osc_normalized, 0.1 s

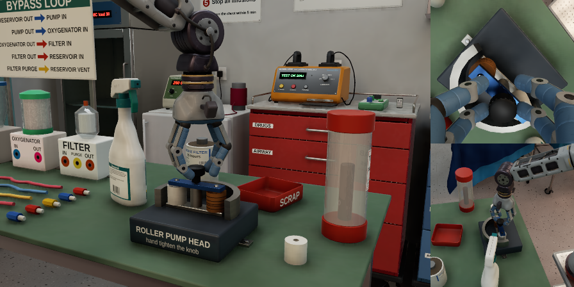R 644 -235 142, 0 0 -100, -73 68 0, 28, tips 18 -22 146, 18 22 147, -18 24 147, -18 -23 147. Base. Camera -42 -623 352, 87 45 -20, 46 -89 0

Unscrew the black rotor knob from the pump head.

[0.000, 0.000, 0.000, 0.000, 0.000, 0.000, 0.51, 0.000, -0.009, -0.003, 0.000, 0.010, -0.001, 0.000, 0.000, 0.000, 0.000, 0.000, 0.000, 0.000, 0.000, 0.000]
